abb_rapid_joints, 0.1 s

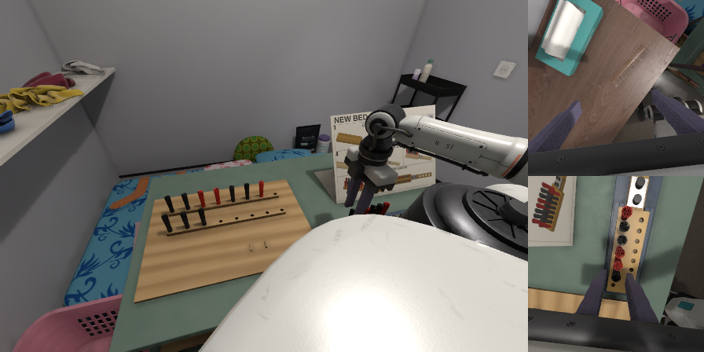R joints 99 130 -100 120 -96 90 -60, 158 -564 865, 0 0 -100, -76 65 0, 34. L joints -42 130 43 82 119 -88 20, 491 385 1043, 0 0 -100, 0 -100 0, 128. Torso joints 332. Base. Head -55 38. Camera 119 -71 1314, 45 -65 -62, -82 -57 0
T_ROB_R: MoveAbsJ [98.5,130.4,-99.7,119.6,-96.5,90.1,-59.8], vmax, fine, tool0;
T_ROB_R: g_MoveTo 33.9;
T_ROB_L: MoveAbsJ [-42.3,130.1,43.5,82.2,119.1,-88.1,19.6], vmax, fine, tool0;
T_ROB_L: g_MoveTo 128.0;
Set_torso [331.9];
Set_base [0.0,0.0,0.0];
Set_head [-55.0,38.1];

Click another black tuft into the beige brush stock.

T_ROB_R: MoveAbsJ [99.2,128.1,-96.2,120.8,-94.4,94.0,-56.6], vmax, fine, tool0;
T_ROB_L: MoveAbsJ [-42.2,130.2,43.6,82.0,119.2,-88.3,19.5], vmax, fine, tool0;
Set_torso [330.3];
Set_base [-0.3,0.0,0.0];
